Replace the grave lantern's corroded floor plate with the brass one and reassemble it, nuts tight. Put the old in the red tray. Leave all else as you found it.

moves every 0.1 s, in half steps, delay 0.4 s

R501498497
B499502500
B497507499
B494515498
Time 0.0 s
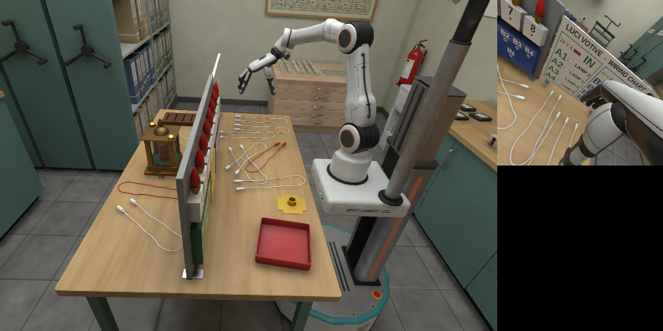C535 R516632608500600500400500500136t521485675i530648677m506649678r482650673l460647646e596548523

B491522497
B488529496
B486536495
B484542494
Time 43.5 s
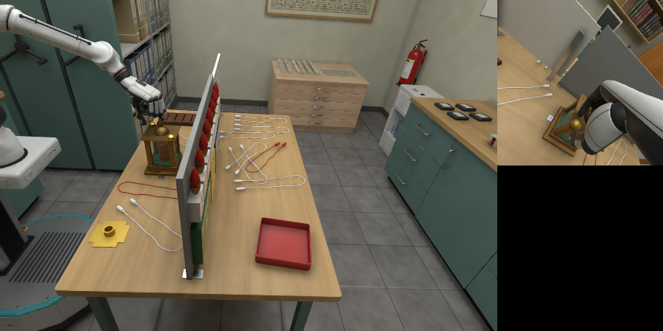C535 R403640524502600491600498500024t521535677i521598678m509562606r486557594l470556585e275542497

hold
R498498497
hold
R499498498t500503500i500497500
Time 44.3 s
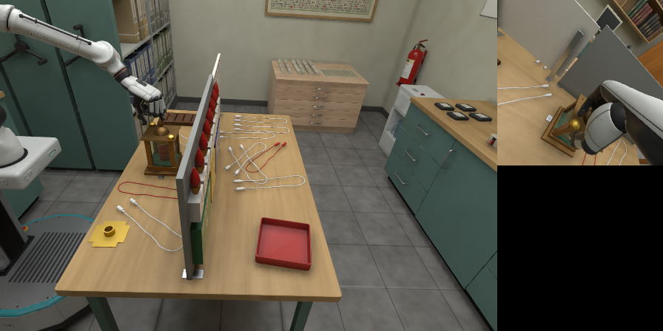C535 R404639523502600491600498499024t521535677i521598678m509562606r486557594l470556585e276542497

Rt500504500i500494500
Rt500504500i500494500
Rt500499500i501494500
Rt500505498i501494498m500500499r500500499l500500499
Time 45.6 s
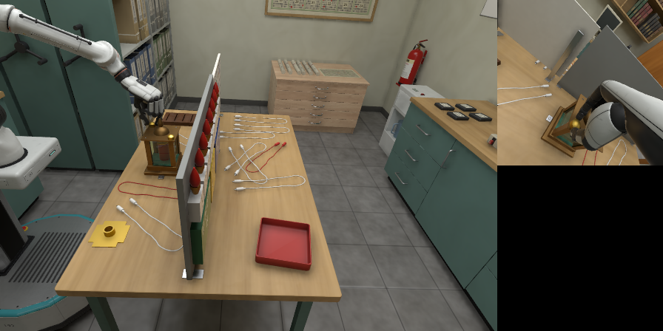C535 R404639523502600491600498499009t521544677i522587678m509562599r486557588l470556579e276542497

Rm500500496l500501497
hold
Rm500501497r499502499l500501499
hold
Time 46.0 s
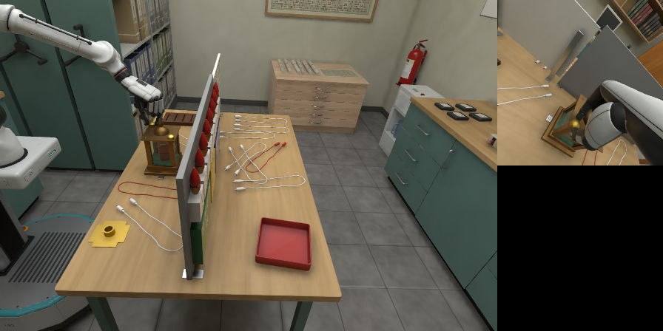C535 R404639523501600491600498499009t521544677i522586678m509562595r486558583l470558575e276542497

hold
Rm500501499r500502499
hold
hold
Rt501508498i501492498m500499502r500499502l500500501
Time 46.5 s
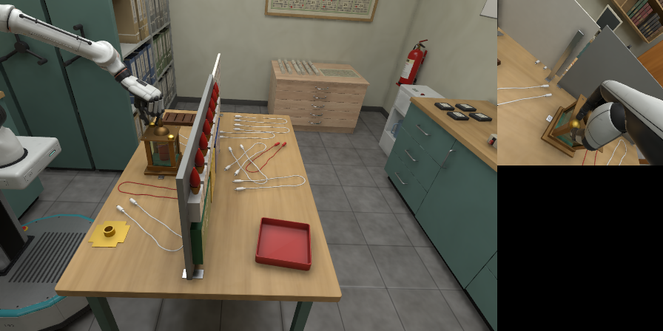C535 R404639523501600491600498500009t521544677i522586678m509563589r486560580l469559573e276542497

Rt500496500i500504500m500499504r500498503l500499502
Rt500495500i500505500m500499504r500498504l501499503
Rm500500504r500499503l501499503
Rm500500503r500500503l501500503
Rm500500503
Rt500501500i500498500r500500502
Rt501507499i501492499m500500502l500500501
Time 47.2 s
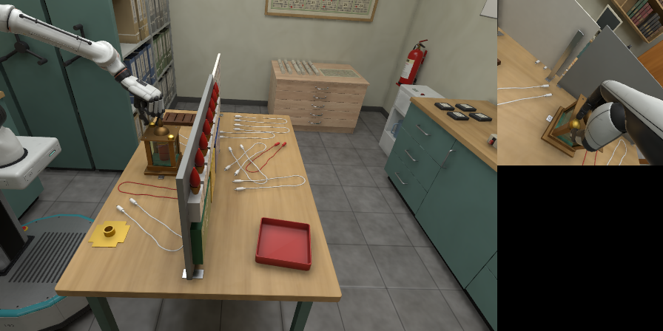C535 R404639523501600491600498500014t521541677i522589678m509563592r486559582l469559575e276542497

Rt501515497i501485497r500499502l500499501
Rt501520496i502481495m500500502
Rt497518496i503482495l501500501
hold
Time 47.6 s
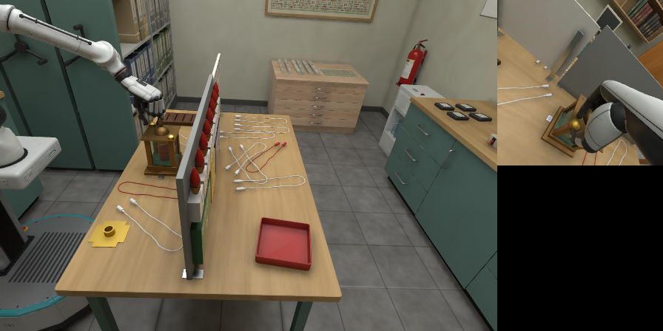C535 R404639523502600491600498500017t521539677i522592678m510563596r486559586l469558577e276542497

Rt497518495i505482494r500500501
Rt497519495i505481494l500500501
Rt498520496i505481494
Rt499520496i504481494
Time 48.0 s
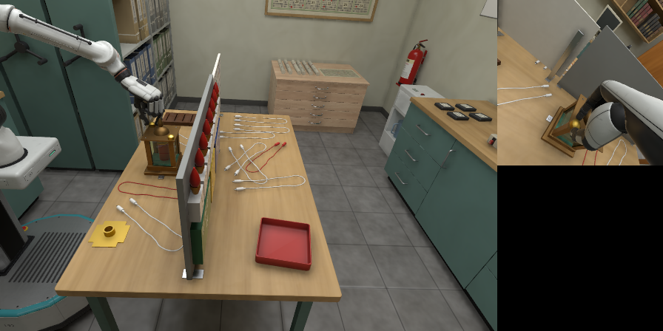C535 R404639523502600491600498500009t521544677i522586678m510563598r486558587l469558579e276542497

Rt501521496i503481494m499500501
Rt503521496i501481494
Ri498482495
Rt497501500i503499500
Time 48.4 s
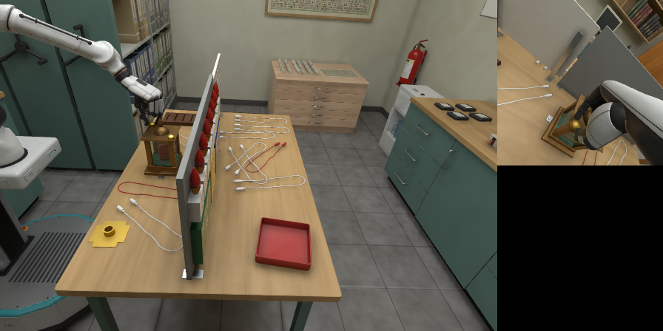C535 R404639523502600491600498499006t513546676i528584678m510563598r486558588l469558580e276542497

Rt495496501i504502500
Rt495495501i504504500
Rt501493501i499506500
Rt509491500i492508500
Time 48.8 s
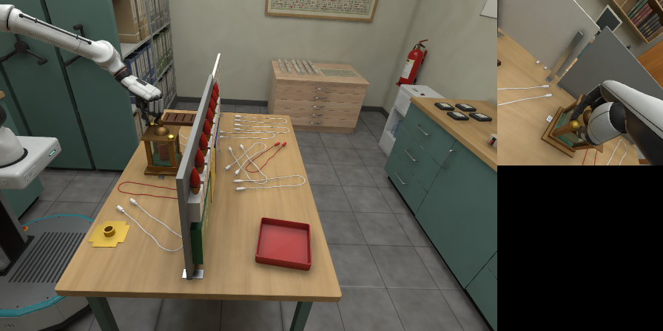C535 R404639523502600491600498499000t506554676i536579678m509563599r486558588l469558580e276542497

Rt516491500i486509500
Rt516493500i485506500
Rt510501499i490499499
Rt505511498i497489498
